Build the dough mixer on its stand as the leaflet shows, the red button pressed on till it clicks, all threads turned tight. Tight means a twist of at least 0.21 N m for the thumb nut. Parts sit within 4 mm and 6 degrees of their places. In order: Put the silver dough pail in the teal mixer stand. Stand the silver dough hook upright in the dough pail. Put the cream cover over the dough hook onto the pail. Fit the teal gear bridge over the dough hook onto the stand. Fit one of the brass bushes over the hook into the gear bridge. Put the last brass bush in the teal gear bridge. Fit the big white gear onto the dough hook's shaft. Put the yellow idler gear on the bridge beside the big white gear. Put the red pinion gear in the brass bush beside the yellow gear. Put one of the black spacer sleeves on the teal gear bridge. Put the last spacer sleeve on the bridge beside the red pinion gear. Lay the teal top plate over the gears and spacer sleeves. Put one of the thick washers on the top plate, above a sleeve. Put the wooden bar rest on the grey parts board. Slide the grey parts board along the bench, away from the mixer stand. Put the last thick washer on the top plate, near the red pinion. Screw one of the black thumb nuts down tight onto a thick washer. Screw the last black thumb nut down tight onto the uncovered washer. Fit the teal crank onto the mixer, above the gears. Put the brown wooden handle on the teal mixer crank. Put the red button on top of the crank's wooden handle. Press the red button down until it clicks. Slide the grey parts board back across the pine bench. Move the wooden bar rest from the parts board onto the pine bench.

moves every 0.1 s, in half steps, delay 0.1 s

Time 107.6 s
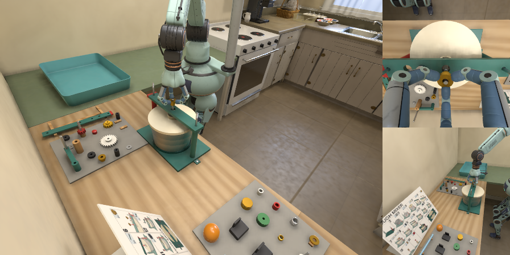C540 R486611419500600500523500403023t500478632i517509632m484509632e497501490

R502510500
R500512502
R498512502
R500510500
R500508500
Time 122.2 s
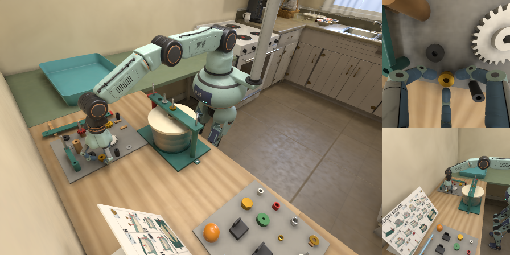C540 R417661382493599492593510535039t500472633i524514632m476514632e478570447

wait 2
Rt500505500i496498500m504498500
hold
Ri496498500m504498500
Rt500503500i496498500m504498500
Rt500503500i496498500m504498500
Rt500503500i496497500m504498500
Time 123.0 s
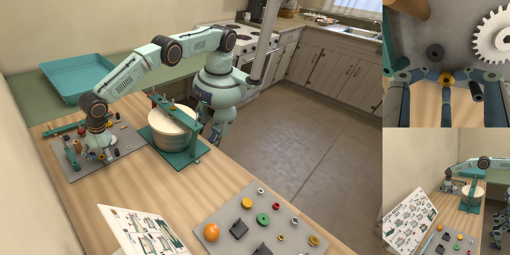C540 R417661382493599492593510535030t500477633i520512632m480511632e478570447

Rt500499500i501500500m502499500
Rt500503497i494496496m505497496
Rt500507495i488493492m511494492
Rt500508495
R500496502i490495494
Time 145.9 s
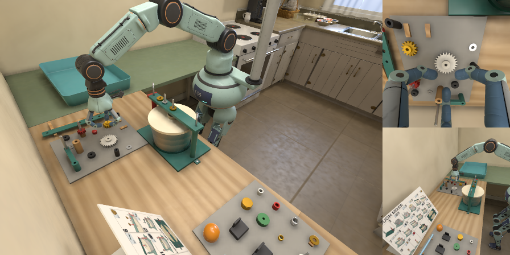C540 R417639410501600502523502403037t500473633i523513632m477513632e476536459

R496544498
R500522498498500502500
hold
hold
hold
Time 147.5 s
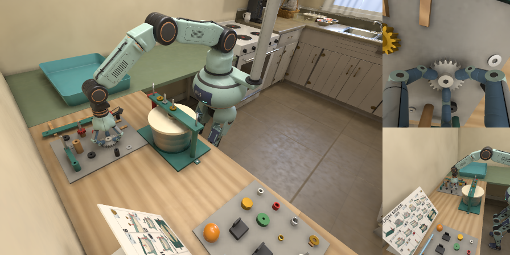C540 R416660409500600500543500410037t500473633i523513632m477513632e472552456

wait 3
R500500500500498500500
R500502500
hold
R500502500
hold
Ri500501501
hold
Rt500505500i496498500m504498500
hold
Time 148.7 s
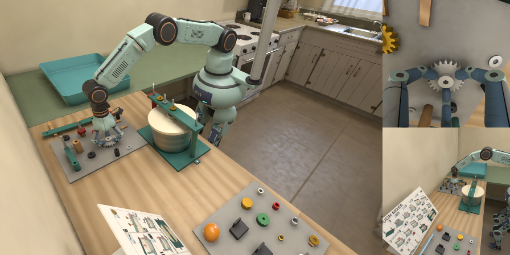C540 R416660409500600500544500410037t500474632i523513632m477513632e472552456

hold
Rt500503500i496498500m504498500
Ri496498501m504498501
Rt500498501m499500501
Rt500500499i499499499m501499499
Rt500504497i494497496m507496496
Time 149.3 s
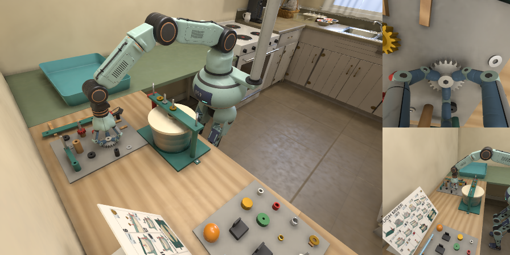C540 R416660409500600500544500410026t500478633i517510633m482511633e472552456

Rt500509495i489494492m512493492
Rt500508496
R500496500m510494494
R500490500i491495494
R502474500t500505498i493496496m508495496
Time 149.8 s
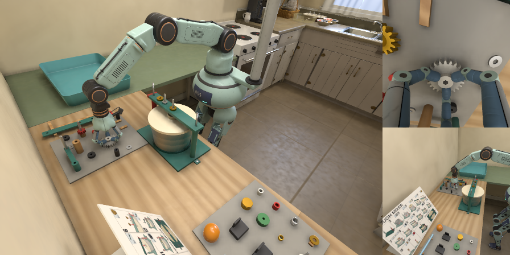C540 R416660409500600500544500410023t500479631i516509631m483510631e472552456

R504458500
R512440502500502500500t500505497
R528426504500504500500t500506496i491495495m509495494
R546414506500506500500t500507496i490495494m511494493
R564410510500508500500t500508496i489494493m512493492
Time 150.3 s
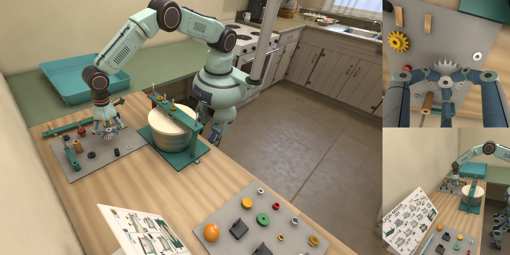C540 R422643410500600500542500409023t500479631i516509631m483510632e477535459

R578410512500508498500
R584412512502508498500
R586418512502508498500t500508495
R588420512502508498500
R590420512500508498500
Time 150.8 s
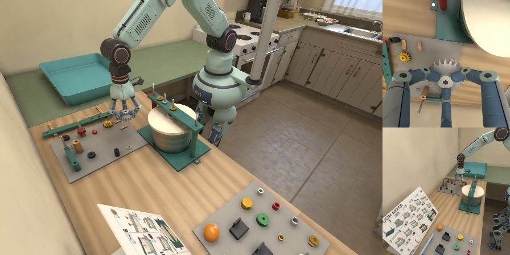C540 R442622412500600500535500406023t500480632i516509631m483510632e490514464

R592422512500506498500
R594424512502506498500
R596426514502508498500
R598430512500508500500
R602434514500510498500
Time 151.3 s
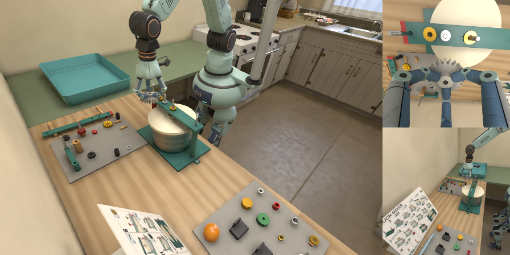C540 R467601416499600500529500404023t500480631i516509631m483510632e509495475

R592462512502510498500
R574504510502508498500
R546532504500506498500
R520538502
R504530502
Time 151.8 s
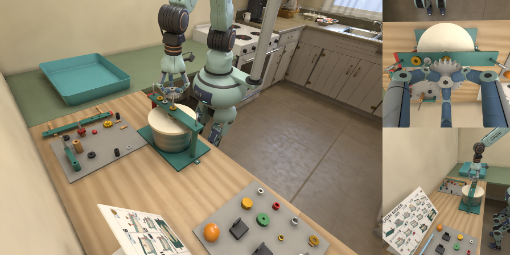C540 R487599419500600500522500402023t500480631i516509631m483510632e520488483

Rt500505497i493497496m508495495
R500502500
hold
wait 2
R500502500
R502506502
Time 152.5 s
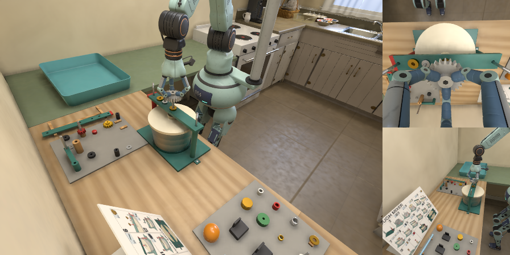C540 R487602419500600500522500402023t500479631i516509631m483510632e519488481

R504508504502500502500
R504508502
R502506500
R500506500
R500506502
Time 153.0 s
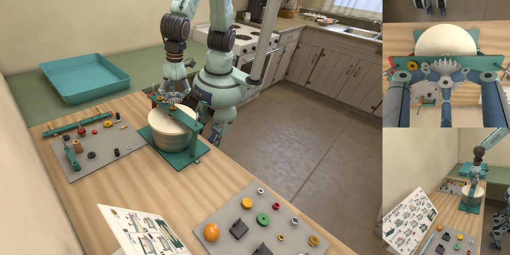C540 R488604419499600501522501402023t500479631i516509631m483510632e519489481

R500506500
R500506500t500506497i492496495m509494494
R500508500t500507496i490495494m510493493
R500510500t500508496i489494493m511492492
R500512500
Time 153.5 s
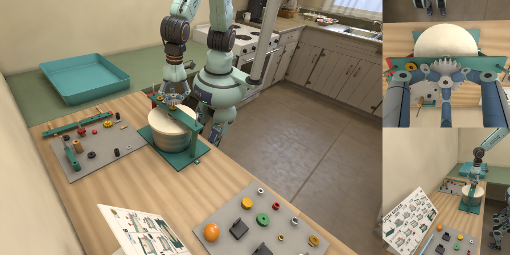C540 R487606419499600501522501402023t500479631i516509631m483510632e518489479

R500510500
R502508500
R502508500
R500510500
R500510500
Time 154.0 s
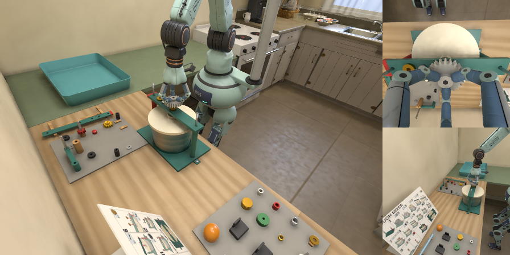C540 R488608419499600501522501402023t500479632i516509631m483510632e518490478

R500510500
R500510502
R500510502
R500512500
R500512498
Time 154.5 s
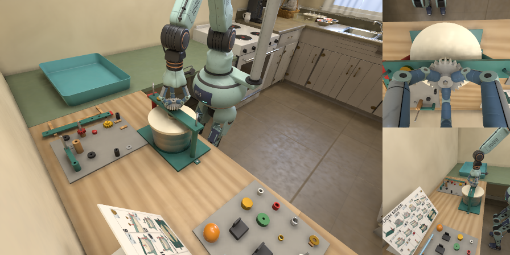C540 R488611419499600501522501402023t500479632i516509631m483510632e517491477

R500510500
R500508500
R500506500
hold
hold
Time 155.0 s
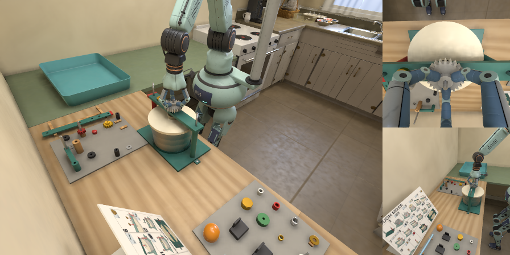C540 R488614419499600501522501402023t500479632i516509631m483510632e516492475

R500498500i491495495m511493493
Rt500503498i496498498m505497497
R500496500t500499500i501500500m499500500
R500494500t500497500i502501500m498501500
R500482500t500495500i504502500m496502500
R496468502t500494501i506504500m495503500
R480454504m495503500
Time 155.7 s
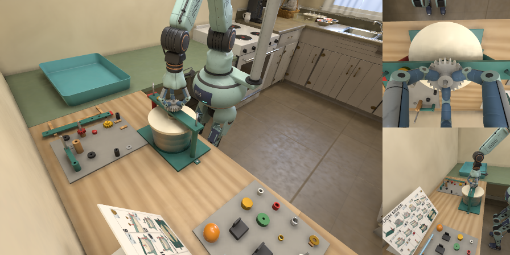C540 R488612419499600500522501402028t500476632i518510632m481511632e517491477

R458450508t500498501
R424476518
R394504524
R382526524
R380536524500498500500
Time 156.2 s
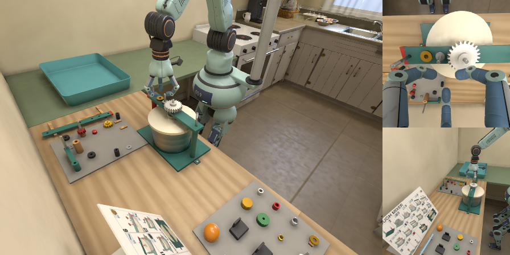C540 R472604423500600500522500402039t500472633i523513632m476514632e513491480

R384542526
R386546526
R388548524
R388552524
R388556524
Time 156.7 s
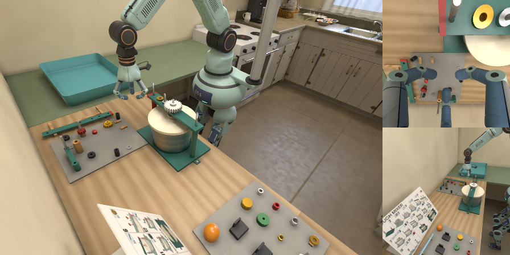C540 R440615430501600500523500403039t500472633i523513632m476514632e494503475

R390560524
R396566524
R406574520
R428582514498500502500
R456584508
